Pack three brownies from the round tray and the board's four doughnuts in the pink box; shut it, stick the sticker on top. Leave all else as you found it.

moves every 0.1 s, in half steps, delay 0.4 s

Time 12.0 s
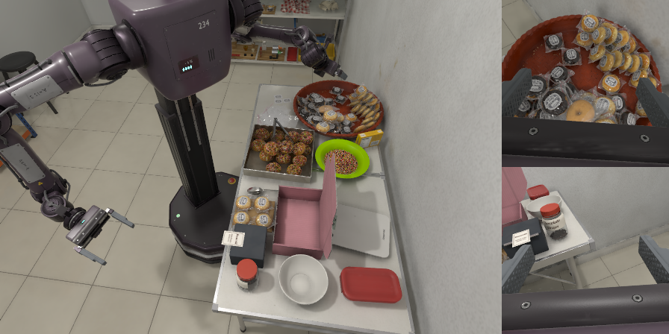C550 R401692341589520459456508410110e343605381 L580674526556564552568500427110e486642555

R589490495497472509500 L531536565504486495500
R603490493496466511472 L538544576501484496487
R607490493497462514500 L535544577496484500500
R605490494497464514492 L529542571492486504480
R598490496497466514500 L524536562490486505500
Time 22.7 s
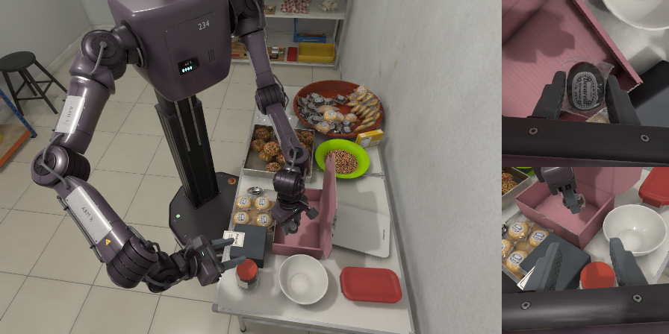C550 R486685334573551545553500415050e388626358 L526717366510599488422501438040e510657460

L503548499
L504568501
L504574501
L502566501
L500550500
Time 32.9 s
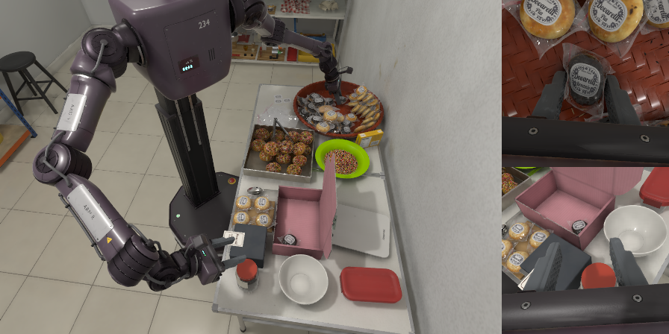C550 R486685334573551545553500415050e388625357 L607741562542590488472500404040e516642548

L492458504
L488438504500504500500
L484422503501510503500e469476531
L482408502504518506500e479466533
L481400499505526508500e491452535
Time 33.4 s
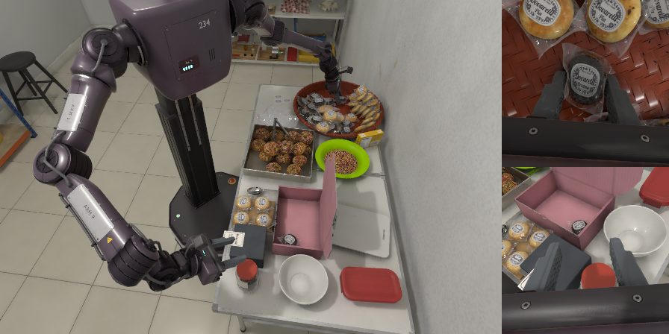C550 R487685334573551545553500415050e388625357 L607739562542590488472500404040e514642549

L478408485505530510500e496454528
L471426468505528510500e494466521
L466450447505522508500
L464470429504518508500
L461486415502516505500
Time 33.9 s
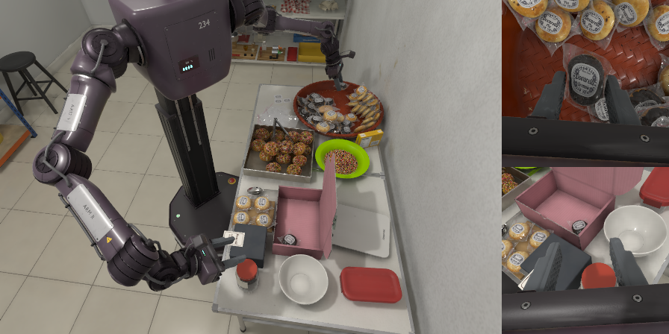C550 R486685334573551545553500415050e388626357 L603717563537592485460502409040e507633559

L456496405502516505500
L456498400502516505500
L456498400500514504500
L454500400499514504500e493518491
L451500401499514502500
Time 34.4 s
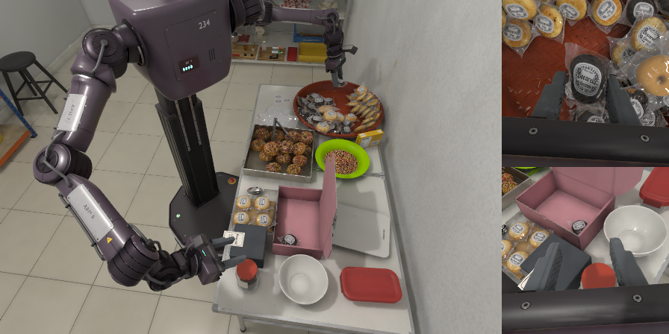C550 R486685334573551545553500415050e388626357 L594705547527595483442502419040e502629562

L451500403497514501500
L448500404494514498500
L447500406492514497500
L445502407492514497500
L444502409491514495500e481522487
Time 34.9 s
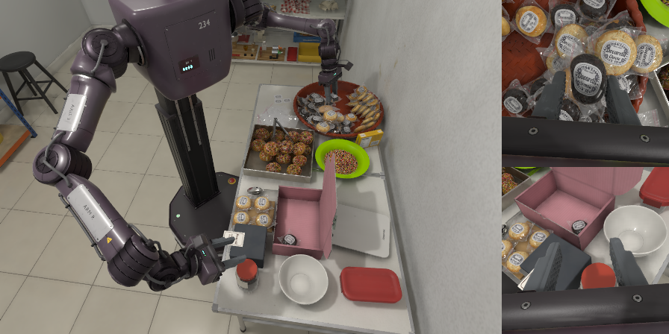C550 R486685334573551545553500415050e388625358 L583706522521596481432501427040e499632561

L442502410489512494500e473526486
L438502409488512493500e471522487
L438502409488514491500e469520486
L437500411488514491500e466522483
L437502411488512493500
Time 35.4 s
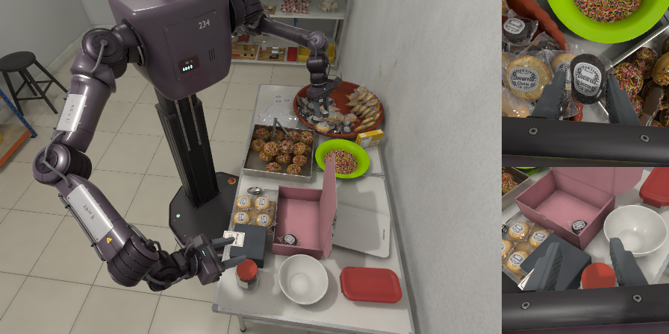C550 R486685334573551545553500415050e388626358 L567706493521594473422499438040e495637558

L440502409488512493500
L443502411489510494500e474526478
L448504410491508495500e484532468
L451506407e497538463
L456506407e511544453
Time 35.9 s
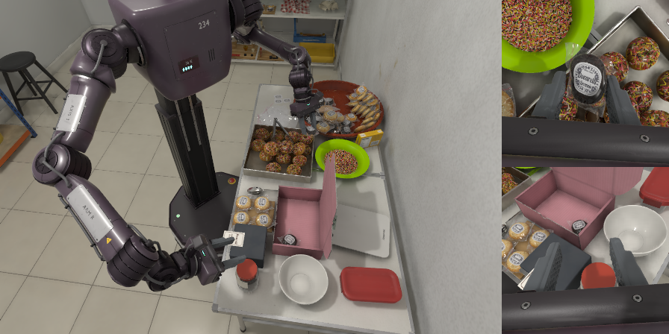C550 R486685334573551545553500415050e388626358 L550707467523589461415499447040e486642554

L462508407501496503500e528546446
L468510407504492506500e561548439
L475510406508490507500e567550422
L482512406512488509500e548552398
L482512404513484511500e530550379
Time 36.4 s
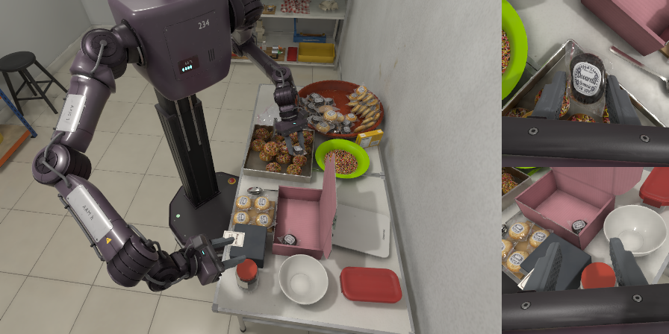C550 R486685334573551545553500415050e388626358 L536709441524586455412499453040e484652545

L485512403517480513500e521542367
L487512402519480513500
L490512400519480513500
L491512403518478515500
L492508418517480513500
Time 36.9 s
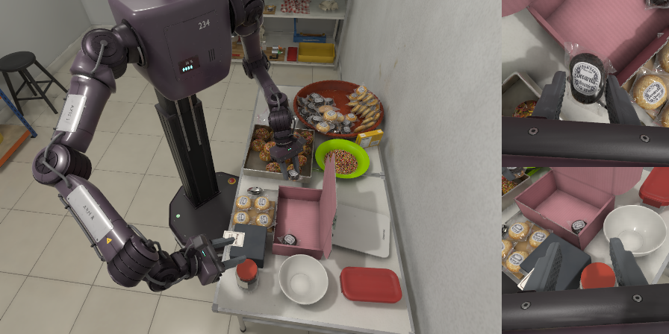C550 R486685334573551545553500415050e388626358 L530713414521591465418498443040e498665521

L494506436512486509500
L497502467505492504500
L498498493501498503500
hold
hold
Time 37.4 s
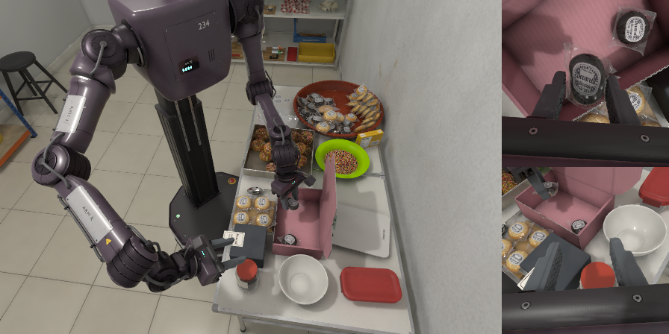C550 R486685334573551545553500415050e388626358 L527716387514598487431500427040e501668484

hold
hold
hold
L503498503
hold
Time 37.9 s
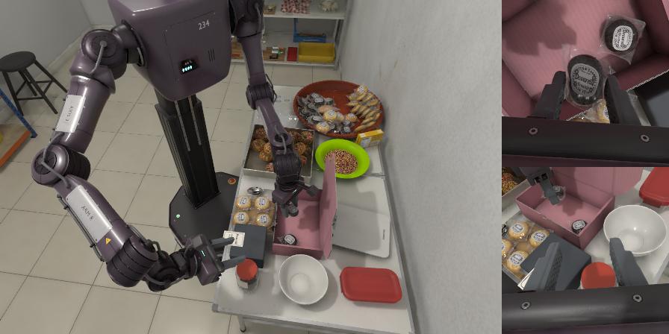C550 R486685334573551545553500415050e388626358 L527717383512599490434500425040e502666477

hold
hold
L501522503
L502548501
L504568501
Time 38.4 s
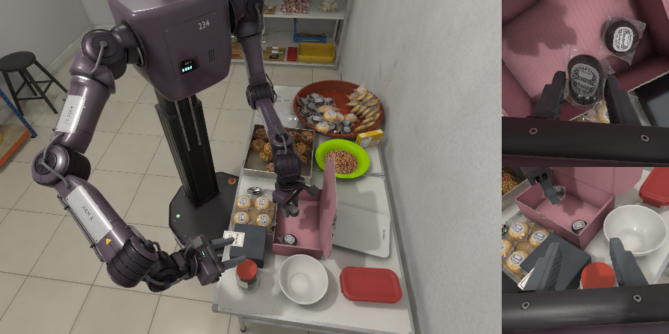C550 R486685334573551545553500415050e388626358 L527717383512599490434500425040e502666477

L504574500
L504566501
L502550501
L500534500
L499524502498500499530
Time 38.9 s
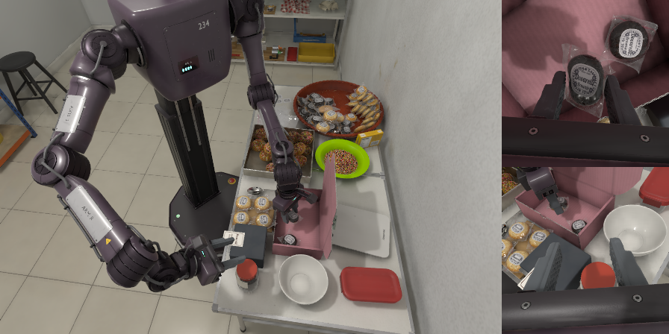C550 R486685334573551545553500415050e388626358 L528729383512599490434501425040e503666477

L500512504
hold
L499498502
hold
hold
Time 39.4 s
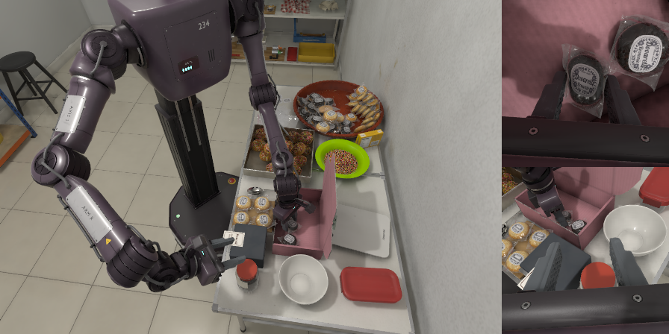C550 R486685334573551545553500415050e388626358 L528740382512599490434500425040e504665475

hold
hold
hold
hold
hold
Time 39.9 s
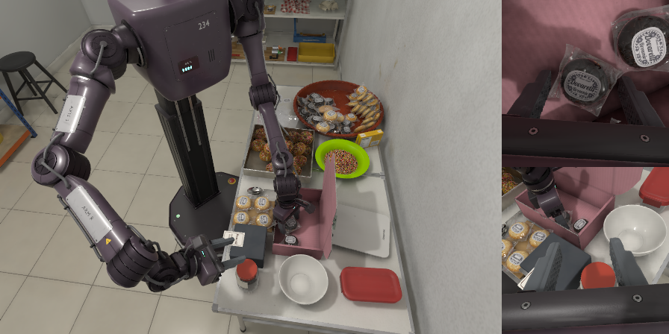C550 R486685334573551545553500415050e388626358 L528740382512599490434500425070e504665475

L499474504
L499448504
L499428504
L497418508
L497420514498502499500
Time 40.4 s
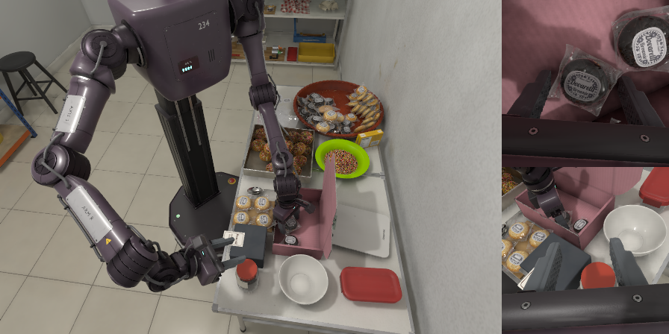C550 R486685334573551545553500415050e388626358 L528740382512599490434500425070e504665475

L499432525497504497500
L503448550492510493500
L507464573486514491500
L509478591483518489500
L510488600481522487500e480498629
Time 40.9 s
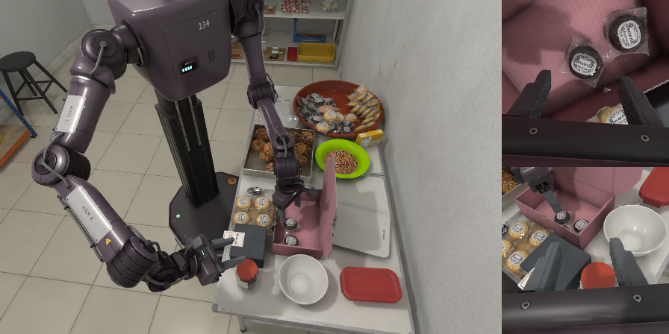C550 R486685334573551545553500415050e388626358 L527722384512599488433500425070e502667479

L509492603482522485500
L509490602482520485500
L512490600483518487500
L516490600486514491500e456452607
L523492600490508492500e448450589
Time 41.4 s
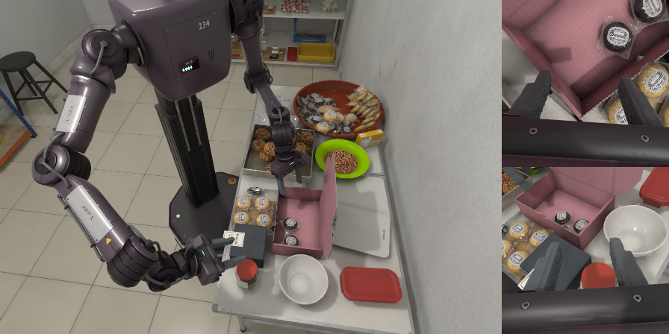C550 R486685334573551545553500415050e388626358 L529712406520594471422497438070e499669506

L528492598491504495500e457448576
L532494597494500498500e464452562
L539494597496494499500e471454549
L544496595500488500500e480462537
L549496593503486503500e490470526
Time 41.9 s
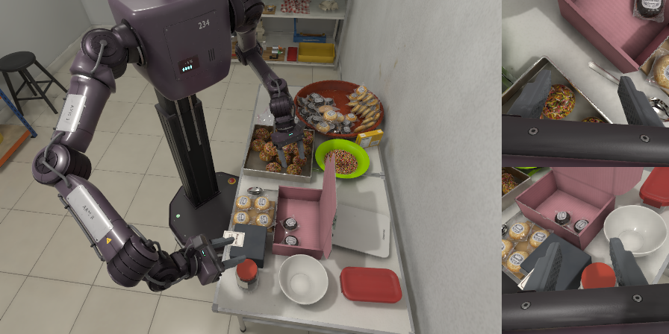C550 R486685334573551545553500415050e388625358 L534709433524587457414498449070e490657539

L553496592506480507500e502480518
L557496594509476510500e513488511
L560496592511474510500e523494508
L562496591511474510500e531496507
L562498591511474510500
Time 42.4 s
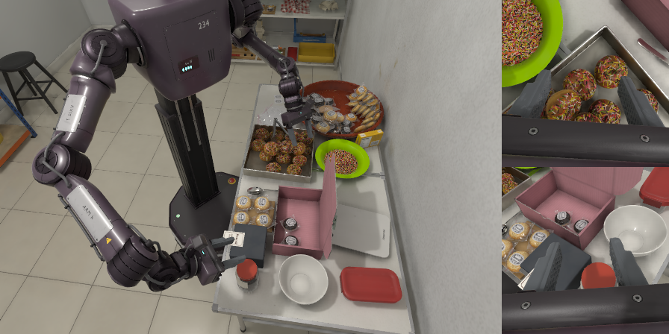C550 R486685334573551545553500415050e388626357 L546707459527587458419497442070e482644552

L560498592511472510500
L557498594510472508500
L553498594510472508489
L548498596509470510500
L546498596507468509476e524494505
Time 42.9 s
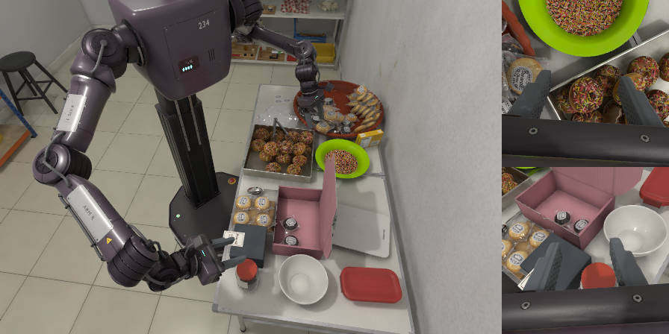C550 R486685334573551545553500415050e388626358 L561707482527592472434496425070e488641555

L539500596506468507500
L534500592504468506468
L528500591504468506500
L526502591504468506484
L522504591503466503500
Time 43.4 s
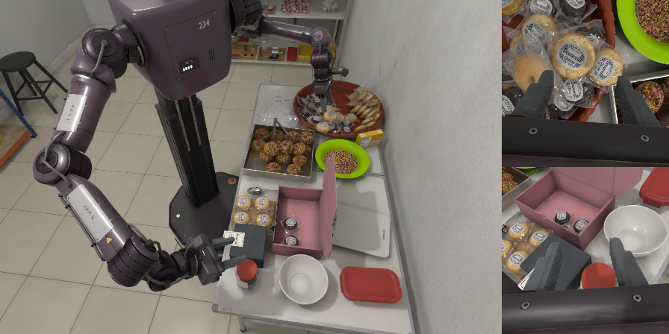C550 R486685334573551545553500415050e388626358 L575706508525596486458498409065e495638558

L519504592501466503492
L517502594501466503500
L515502591501464503500e515496499
L513504581501468503500e515498499
L511504564501476503500e515496499
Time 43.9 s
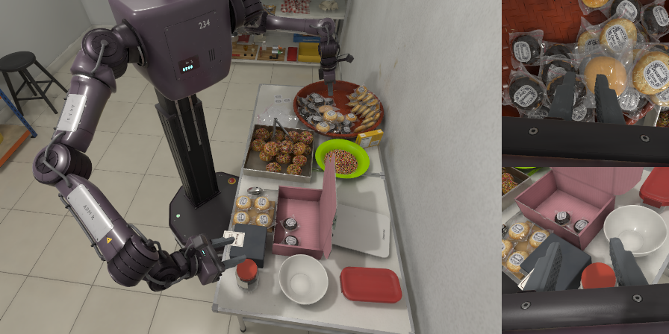C550 R486685334573551545553500415050e388626358 L584707533522598497488499401020e498635559

L504500536502486501500
L500498511
hold
hold
hold
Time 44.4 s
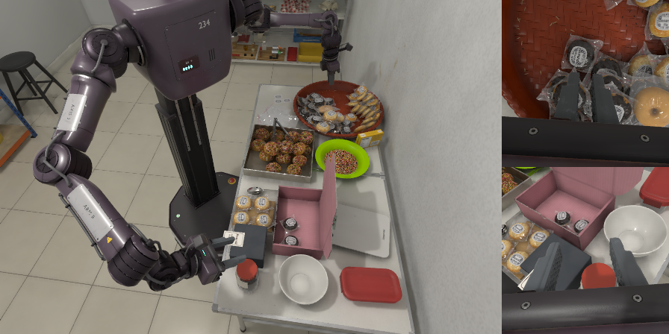C550 R486685334573551545553500415050e388626358 L588708557519598503520500402012e501634559

hold
L496498500
hold
L496498499
hold
hold
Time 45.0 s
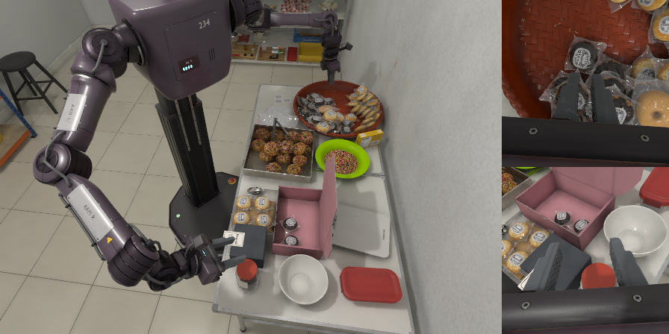C550 R486685334573551545553500415050e388625357 L588708557519598504520500402012e502634559

L499518502
L501542503
L504560501
L504568501
L503572503
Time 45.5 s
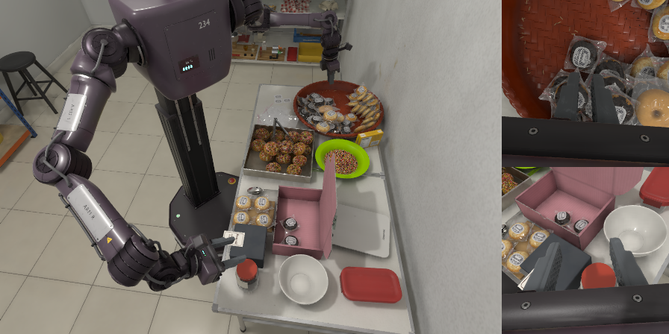C550 R486685334573551545553500415050e388625357 L588709557519598504520500402012e501634559

L503570503
L501554503e511520483
L500536500
L498526499
L499520502
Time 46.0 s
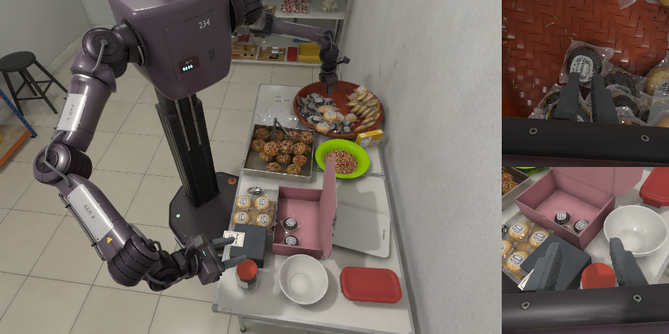C550 R486685334573551545553500415050e388625357 L589727558519598504520500402012e504637557

L506510507
L514502514
L520500520
L523500524500500500523
L525500524
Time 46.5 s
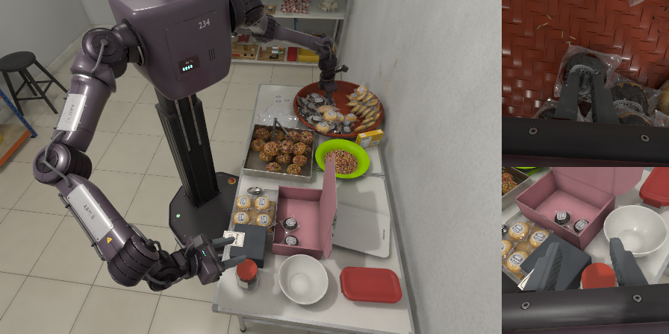C550 R486685334573551545553500415050e388625358 L590736558519598504520500402012e506640553

L524498522500500500540
L512484513500500500540
L499470504501500498540
L492466499501500498540
L486472497500500500539
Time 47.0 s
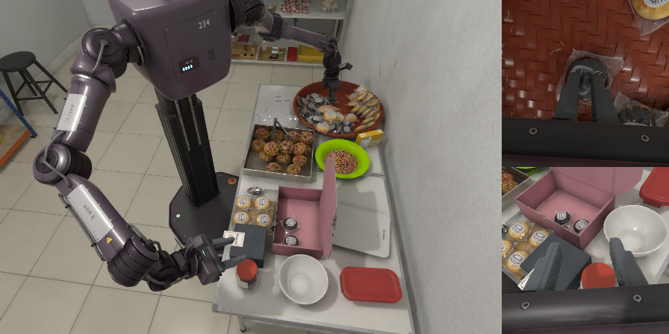C550 R486685334573551545553500415050e388625357 L595736563519598504520500402012e514639552

L492484497
hold
hold
hold
hold
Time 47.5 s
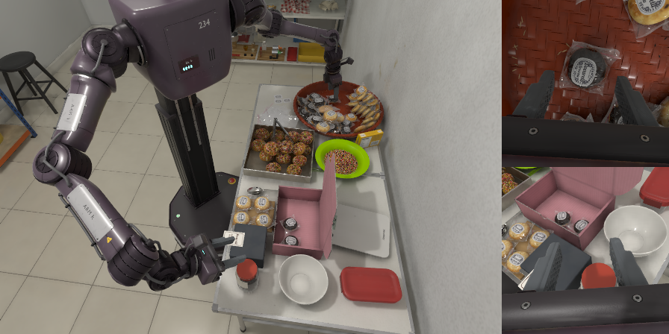C550 R486685334573551545553500415050e388625358 L596729564519598504520500402071e512636554

hold
hold
hold
hold
hold
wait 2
